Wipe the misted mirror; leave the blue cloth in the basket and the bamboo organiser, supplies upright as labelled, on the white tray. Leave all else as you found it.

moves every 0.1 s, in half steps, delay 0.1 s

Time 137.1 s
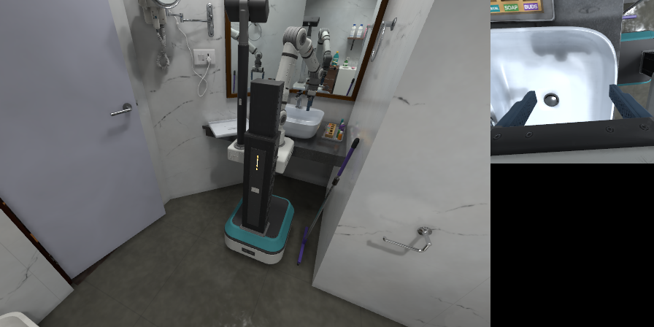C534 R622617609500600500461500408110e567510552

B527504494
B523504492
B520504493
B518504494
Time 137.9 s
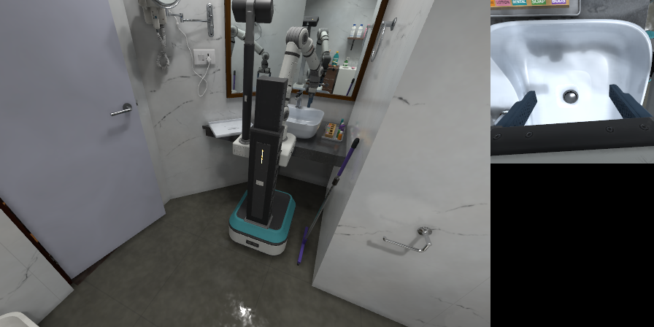C534 R627617623500600500461500408110e572510566

hold
hold
R525500501 B500500500
R553502503499500498500
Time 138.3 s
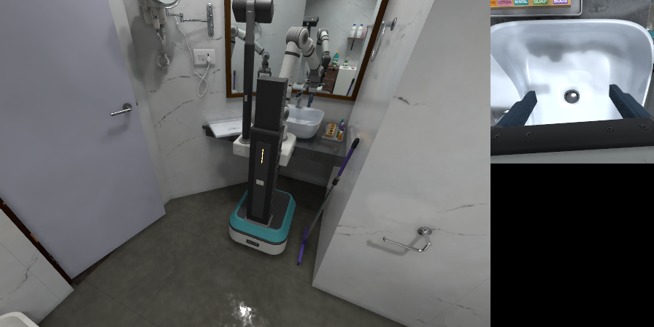C534 R629617624500600500461500408110e574510568

R583504504
R602504504499502498500
R614506505499502496500
R617506506
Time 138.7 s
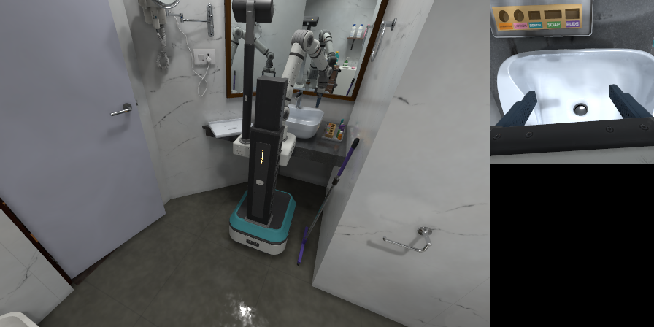C534 R650618625501600499461500408110e586515574

R615504507499500496500
R614504505499500496500
R614506505499500496500
R609506506499500496500
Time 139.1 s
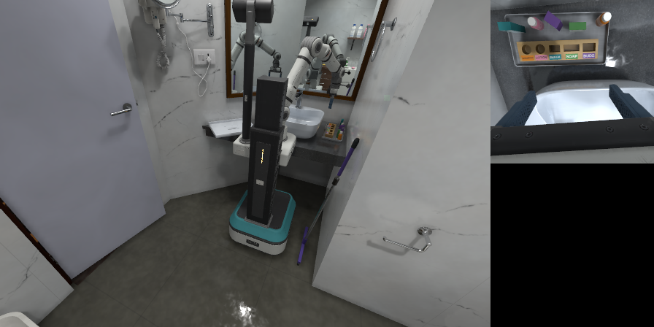C534 R674618626503600498461500408110e601523580

R587504505499502496500
R559502503
R532500501
hold
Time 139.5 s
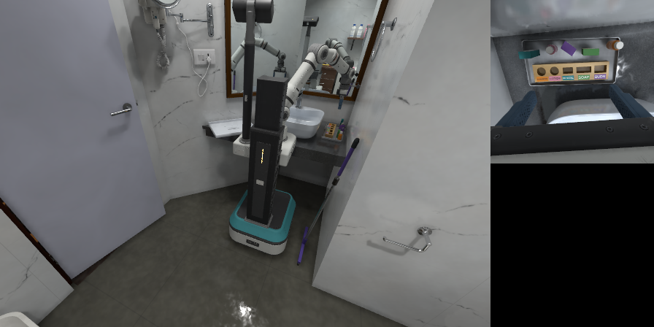C534 R688619627504600498460500408110e610530583

hold
hold
hold
hold
R500518487500500500460
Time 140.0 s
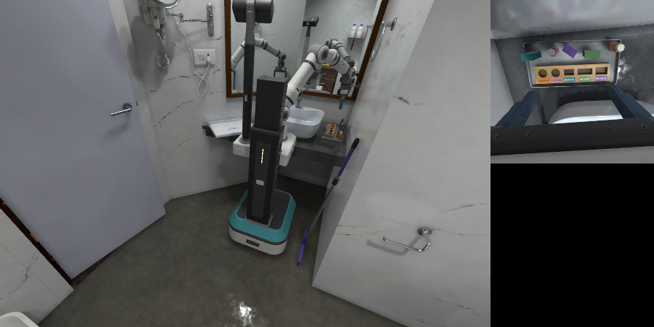C534 R688619627504600498460500408110e610530583

R503542474501502502460
R504568459501504504460
R504584451503506503460
R504592444503506503462
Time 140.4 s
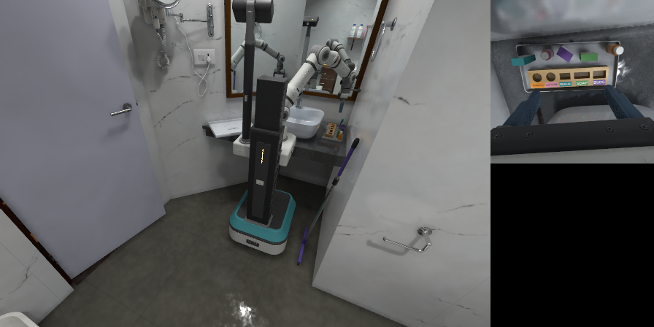C534 R688630621503600498458500409087e614532581

R504590446501506504500
R504570457501504504500
R501548470
R499524484500502500500
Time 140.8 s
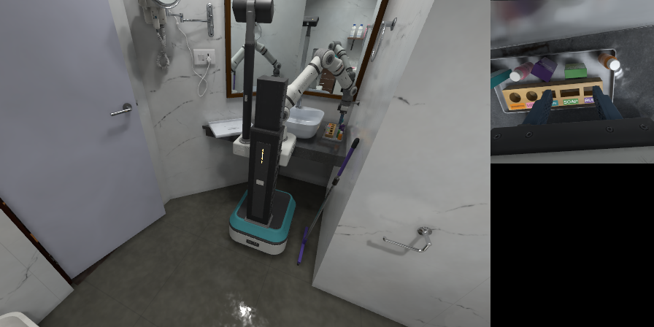C534 R689646611500600500455500411054e620536579

hold
hold
hold
hold
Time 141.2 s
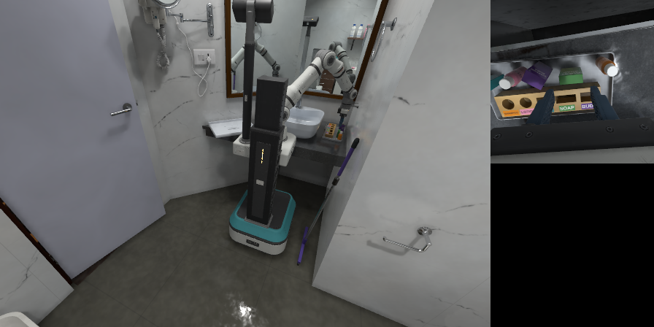C534 R689649609500600500454500411054e620536579

R502512499
R502526499
R500538500
R501542502
R498546501
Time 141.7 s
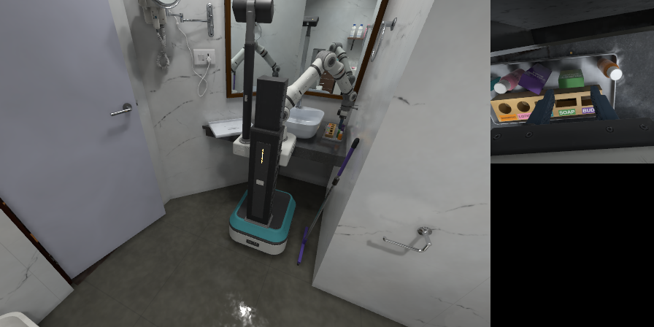C534 R689654609500600500454500411054e623539580

R500546500
R499540498
R500532500
R500518500
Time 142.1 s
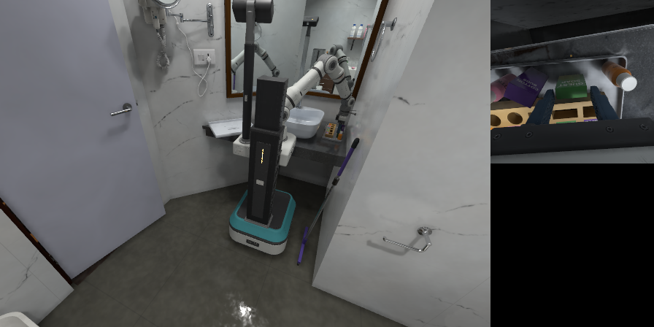C534 R690663610500600500454500411054e627543582

hold
hold
R500498500500500500485
hold
hold
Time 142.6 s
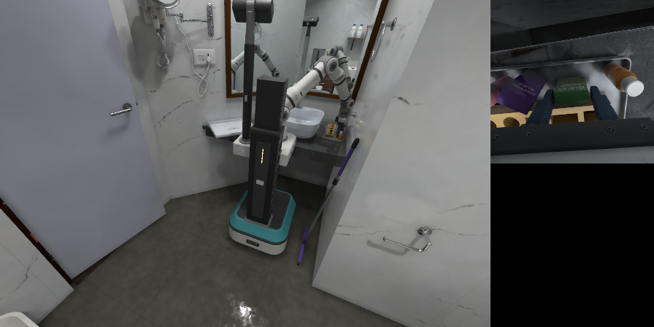C534 R690665610500600500454500411051e627544582

hold
hold
hold
R499488498
R499468498
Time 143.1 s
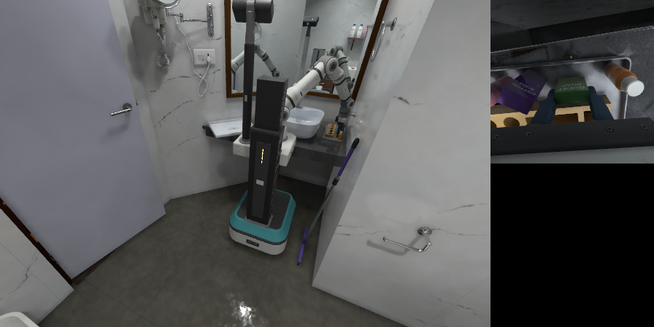C534 R690664610500600500454500411044e627543582

R495446504501500502500
R489434512502500506500
R477442528503498516500
R460470546502498527500
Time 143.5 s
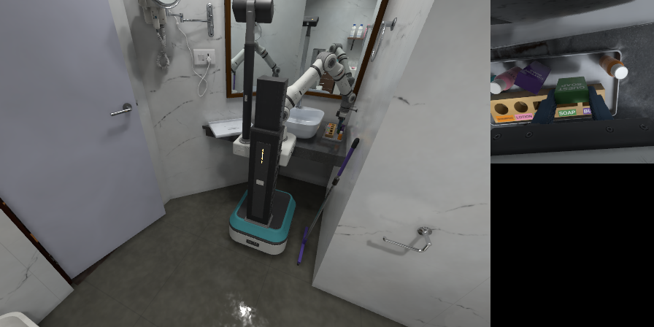C534 R687652612495600501455498411044e622539581

R458500548502498527500
R471520534501498518500
R485522513501500510500
R495512504501500504500
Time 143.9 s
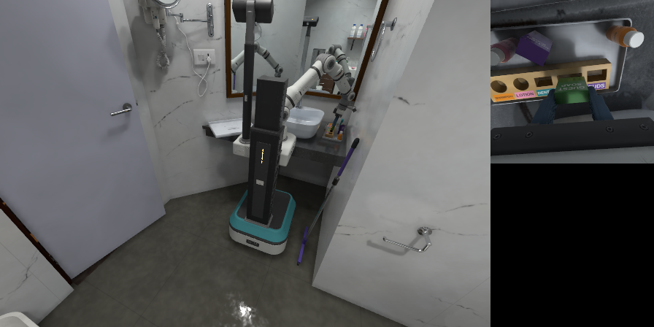C534 R680654619481598501456493410044e624543585

hold
hold
hold
R501502498
R501506498501500502500
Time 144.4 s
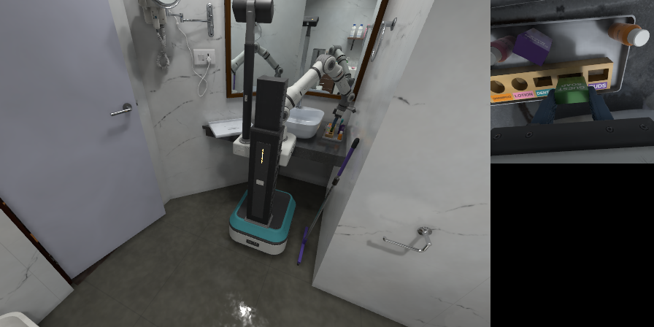C534 R680655620481598502457493410044e625543585

R499510498
R498510501
R501508502
R505504503
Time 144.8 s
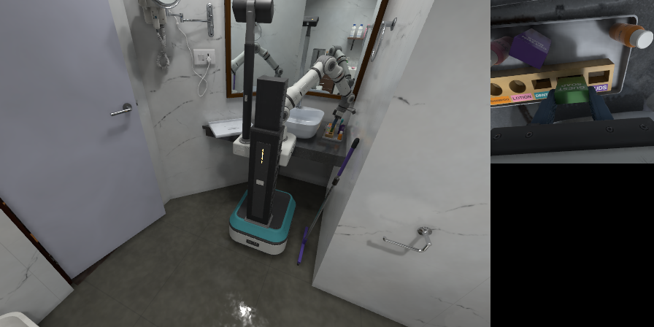C534 R680657619480598502457493410044e626544585

R507504502499500498500
R500506500500500492500
R496508499498500488500
R496508499498500488500
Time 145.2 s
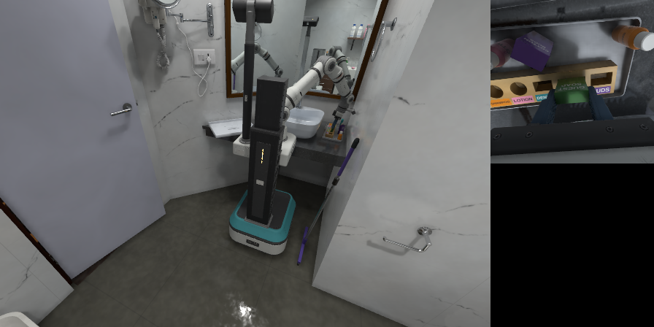C534 R681658620483599502456494410044e626544585

R496508501498500488500
R496510499499500490500
R496510499499500490500
R498510499498500488500
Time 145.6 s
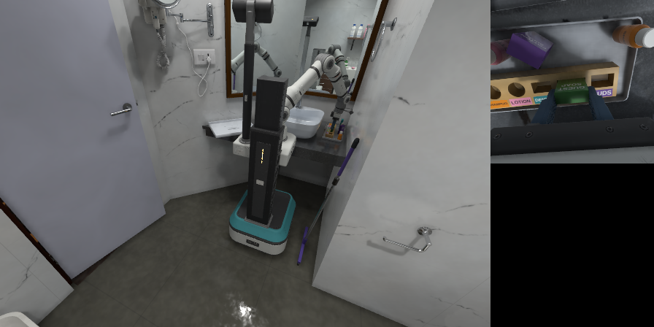C534 R680660620491600501456497410044e623542586

R496508499498500488500
R496508501501500489500
R498510501
R500510500
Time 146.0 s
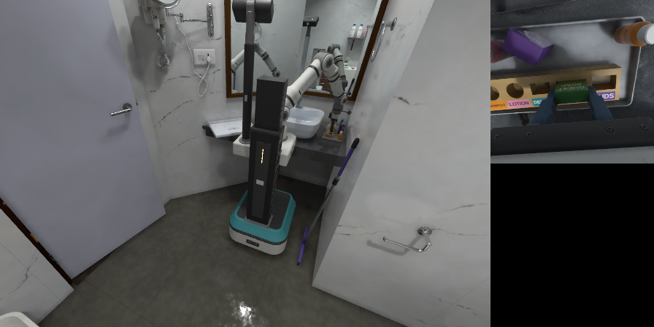C534 R679663620499600501456500410044e621540587

R500512500
hold
R500500500
hold
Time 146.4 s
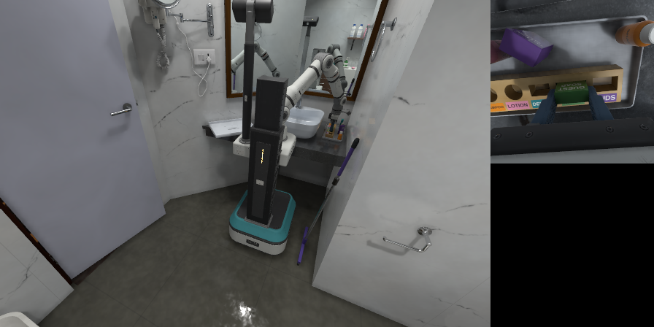C534 R679663620499600500456500410044e622541587

hold
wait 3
R498500501500500500510
R498500501500500500509
hold
